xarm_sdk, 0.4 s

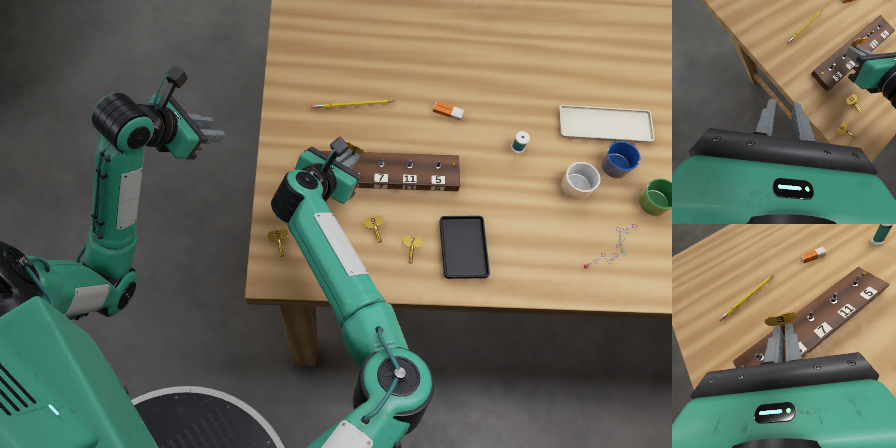R 682 269 63, 76 29 -58, 36 -93 0, 5. L 481 423 152, 64 4 -76, 6 -100 -1, 25. Camera 283 -223 1212, 24 32 -92, 81 -58 1
right.set_servo_cartesian([682.3, 269.3, 63.0, 179.7, -54.6, 21.3])
right.set_gripper_position(40)
left.set_servo_cartesian([481.5, 423.3, 152.1, -179.4, -40.2, 2.9])
left.set_gripper_position(191)

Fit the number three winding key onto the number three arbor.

right.set_servo_cartesian([682.3, 269.3, 61.6, 179.5, -54.8, 21.3])
right.set_gripper_position(2)
left.set_servo_cartesian([481.5, 423.3, 151.8, -179.4, -40.2, 2.9])
